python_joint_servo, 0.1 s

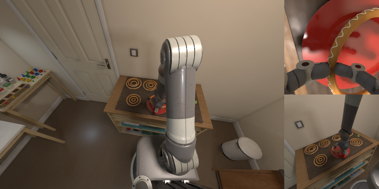R joints -13 29 -10 135 0 6 21, 479 7 77, 19 -7 -98, 93 -31 20, 5, tips 0 -15 156, 30 107 171, 0 14 161, -30 101 174. Torso joints 860. Base. Camera 15 157 872, 61 0 -79, 0 -100 0
arm.servo_j([-0.233, 0.512, -0.174, 2.362, -0.002, 0.101, 0.364])
arm.gripper.move(0.005)
arm.move_thumb(0.000, -0.015, 0.156)
arm.move_index(0.030, 0.107, 0.171)
arm.move_middle(0.000, 0.014, 0.161)
arm.move_ring(-0.030, 0.101, 0.174)
torso.move(0.860)
base.move(0.000, 0.000, 0.000)

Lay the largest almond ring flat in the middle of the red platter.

arm.servo_j([-0.260, 0.528, -0.172, 2.398, 0.019, 0.045, 0.385])
arm.gripper.move(0.000)
arm.move_thumb(0.000, -0.008, 0.154)
arm.move_middle(0.000, -0.004, 0.149)
